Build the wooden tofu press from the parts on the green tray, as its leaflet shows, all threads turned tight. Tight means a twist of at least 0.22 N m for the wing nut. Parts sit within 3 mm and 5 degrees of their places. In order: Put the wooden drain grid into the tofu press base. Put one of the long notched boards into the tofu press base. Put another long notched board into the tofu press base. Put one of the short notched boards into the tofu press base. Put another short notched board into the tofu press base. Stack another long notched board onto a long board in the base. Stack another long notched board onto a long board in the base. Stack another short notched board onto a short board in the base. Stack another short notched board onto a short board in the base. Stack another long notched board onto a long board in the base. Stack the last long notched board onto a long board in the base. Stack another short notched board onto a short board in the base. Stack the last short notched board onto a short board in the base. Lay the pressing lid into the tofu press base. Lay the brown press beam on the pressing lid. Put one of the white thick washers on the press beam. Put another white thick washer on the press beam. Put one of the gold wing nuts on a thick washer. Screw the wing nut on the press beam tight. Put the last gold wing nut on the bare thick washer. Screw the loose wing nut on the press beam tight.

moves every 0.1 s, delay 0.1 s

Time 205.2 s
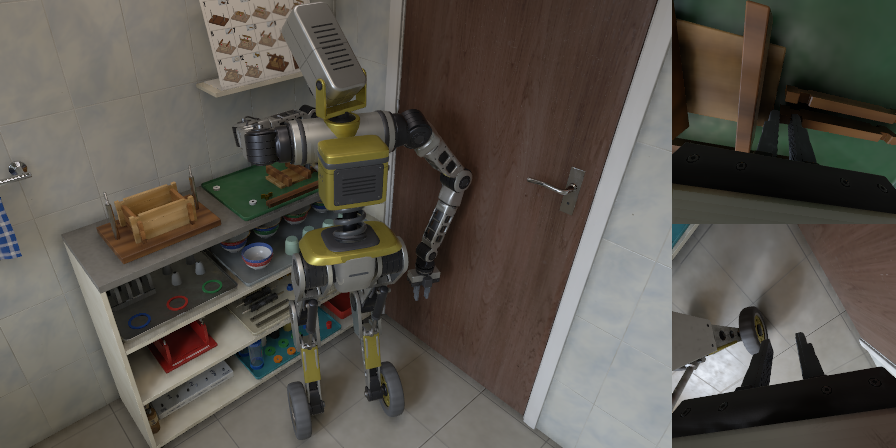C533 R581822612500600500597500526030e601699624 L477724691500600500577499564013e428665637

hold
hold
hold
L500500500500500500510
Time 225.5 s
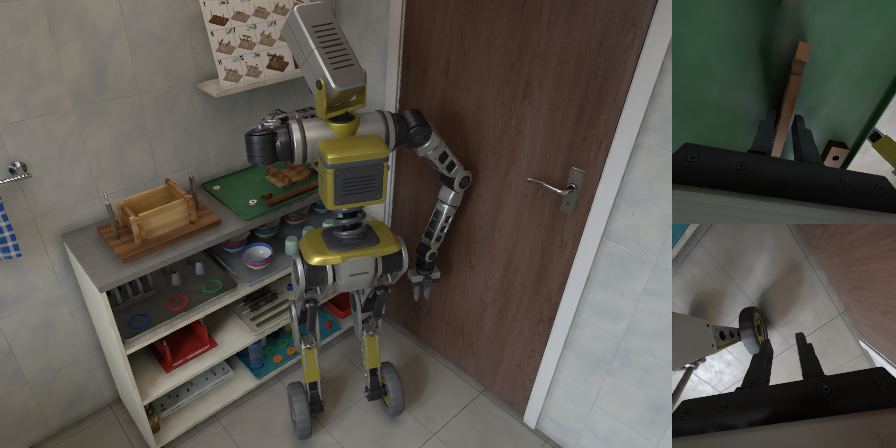C533 R581822612500600500597500526030e601699624 L491726702500600500564500423022e452661642

hold
hold
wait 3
L500490500
L500480500e494486503
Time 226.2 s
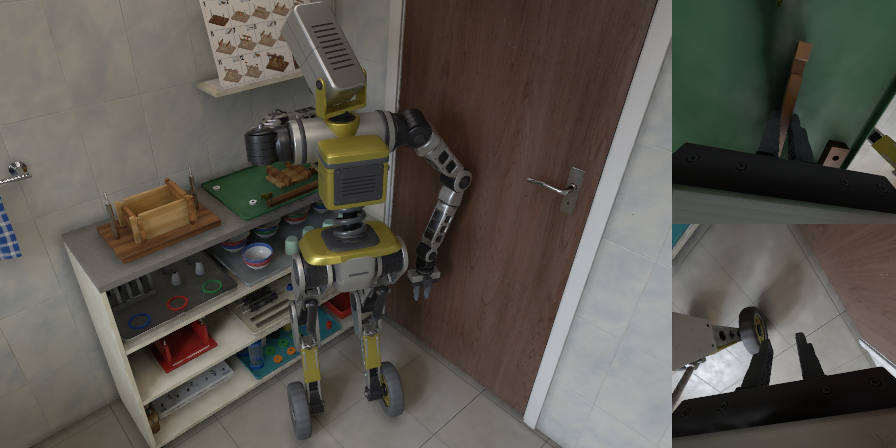C533 R581822612500600500597500526030e601699624 L491726702500600500564500423011e452661642

L500475500
L499475499
L496478496500498500500
L490483492500496500500
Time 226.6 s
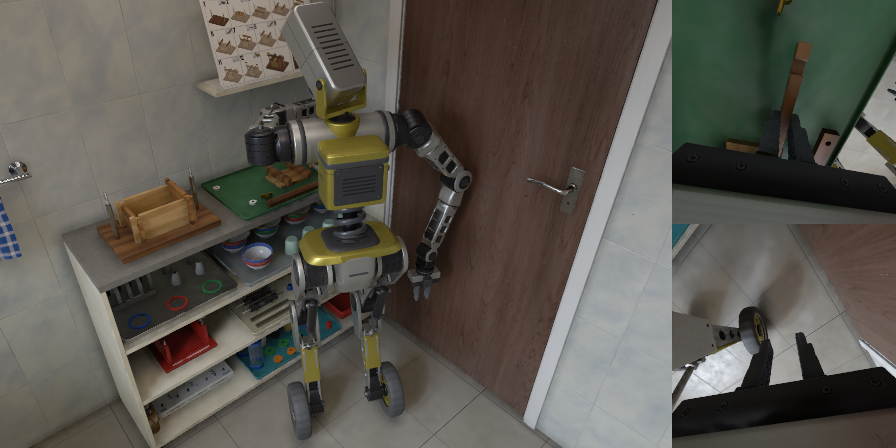C533 R581822612500600500597500526030e601699624 L491716702500600500564500423011e449655643

L480485484500494500500
L471486476500491500500
L464486471500489500500
L461485468499488500500
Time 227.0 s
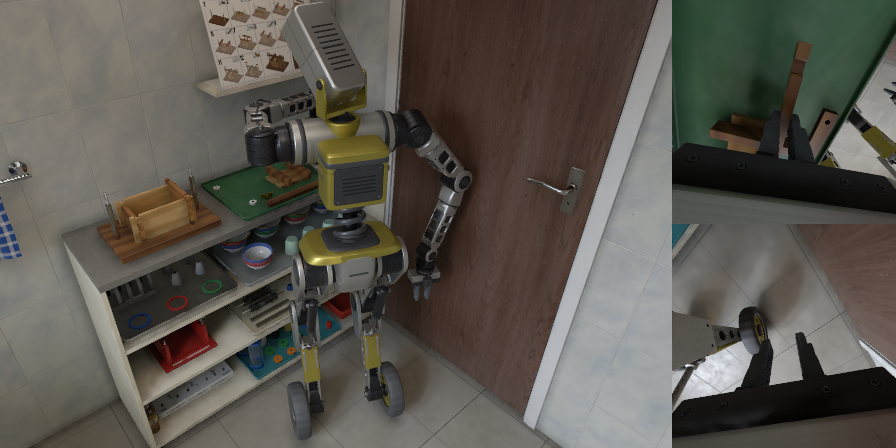C533 R581822613500600500597500526030e601699624 L483709695500600501571501429011e434653642

L460484467499488500500e450493481
L459484466499488500500e453491478
L459484466499488500500e455492474
L460484467499487500500e458494471
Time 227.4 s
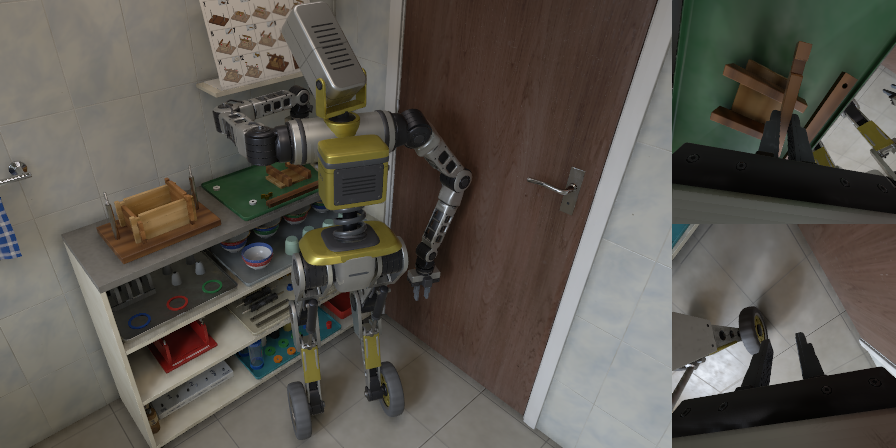C533 R581822612500600500597500526030e601699624 L466702681500600501582501443011e412650633

L460484467499487500500e460493468
L460484467499488500500
L459484467499488500500
L459483467499488500500
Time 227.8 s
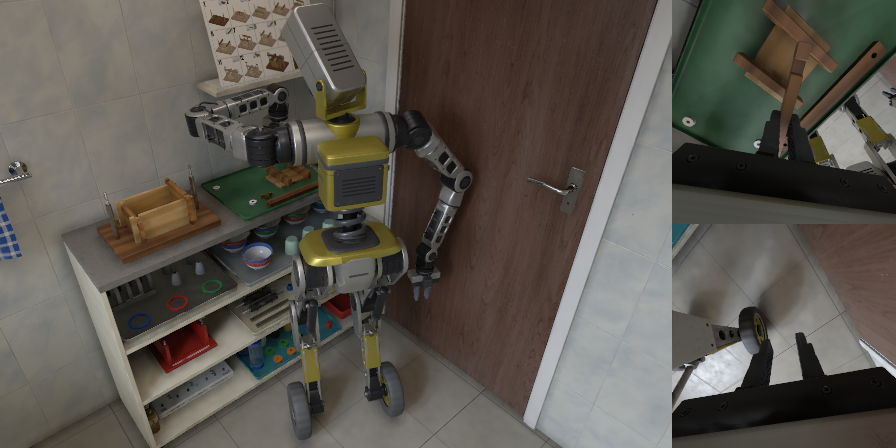C533 R581823612500600500597500526030e602699624 L449696666500600501591500459011e394647619

L459484467499488500500
L459484467499488500500
L459485467499488500500
L459485467499487500500e481492449
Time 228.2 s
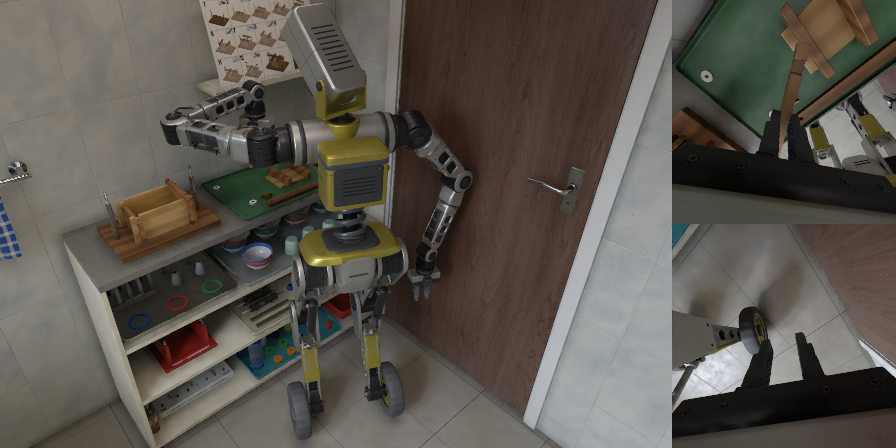C533 R581822612500600500597500526030e602699624 L432688652500600501597500476011e382645600

L459484468499487500500
L459484468500488501500
L459485468500488501500
L459485468499488500500
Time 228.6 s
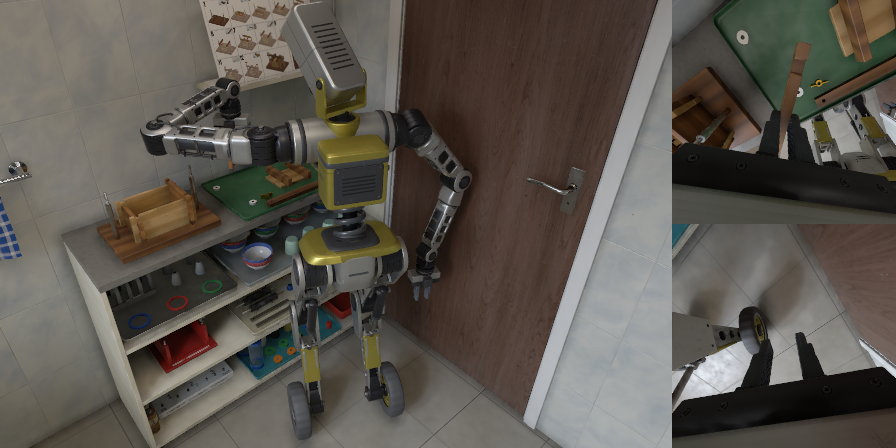C533 R581823612500600500597500526030e601699624 L414682637500600501600500495011e376643578

L458486468499488500500
L457487469500488500500
L457490468500488500500
L457493468500488500500
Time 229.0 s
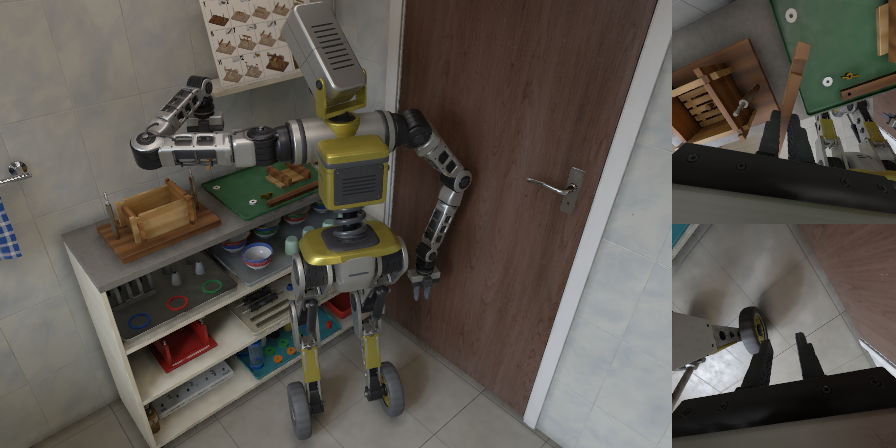C533 R581822612500600500597500526030e601699624 L396676623500600500599500513011e376643557

L457498468499488501500
L457503469499487501500e510504469
L457510469500487500500e511504471
L458516470500488500500e511503473
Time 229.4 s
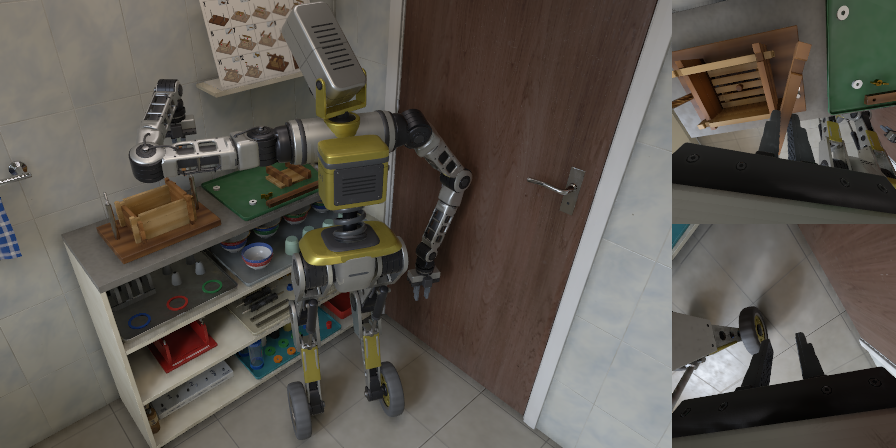C533 R581822612500600500597500526030e601699624 L380674611500600500596500529011e381644541

L459519470500488501500e511501477
L460521471500488501500e510501481
L460521471500488501500e508500485
L460520471500488501500e506500489
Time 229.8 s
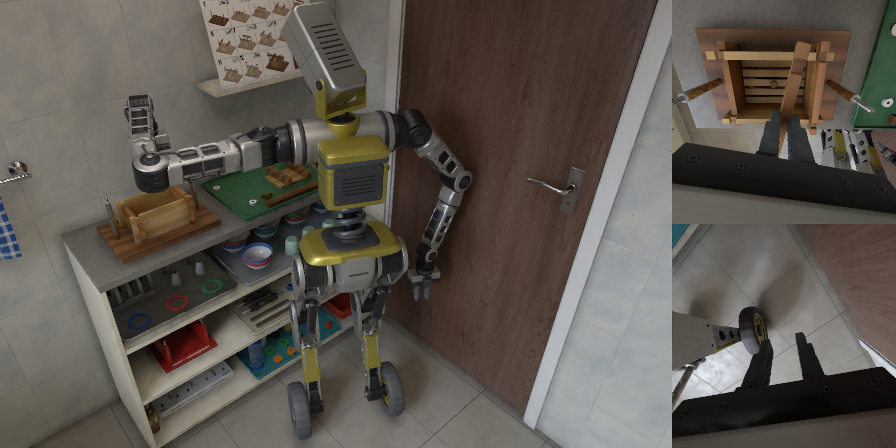C533 R581822612500600500597500526030e601699624 L360682596500600500588499548011e386645531

L464518474500489501500e504500492
L470516478500491500500e501500497
L479515485500494500500e500500499
L488513492500496501500e500500498
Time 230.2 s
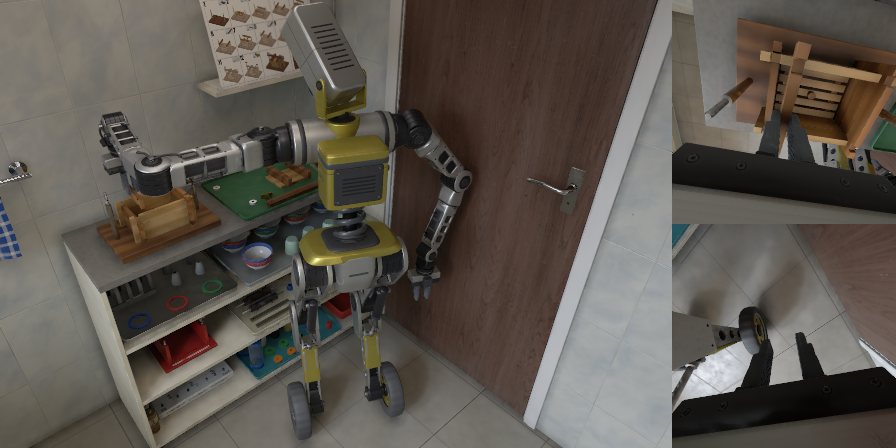C533 R581822612500600500597500526030e601699624 L346689585500600500580500561011e388645528

L495507497e500500499
L499502499e500500500
Le501502501
hold
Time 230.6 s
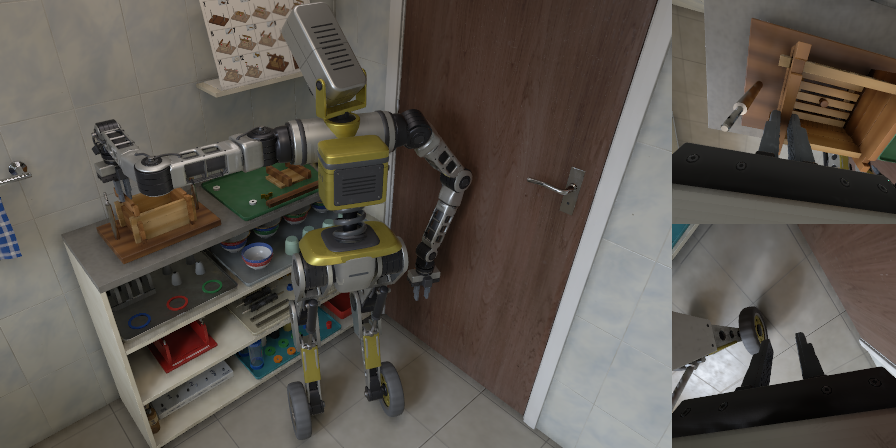C533 R581822612500600500597500526030e601699624 L341694582500600500576500565011e388645527

hold
L500504500
L500508500500500499500
L500510500
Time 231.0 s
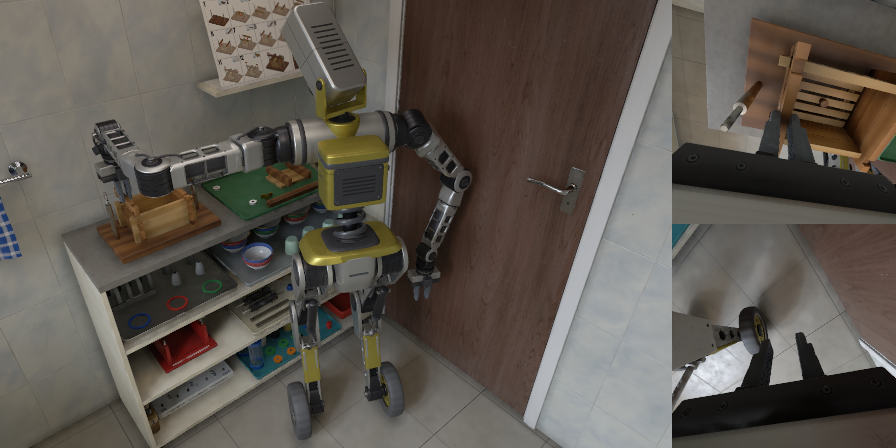C533 R581822612500600500597500526030e601699624 L341694582500600500576500565011e388645527

L500509500
L500508500
L500507500
L500506501
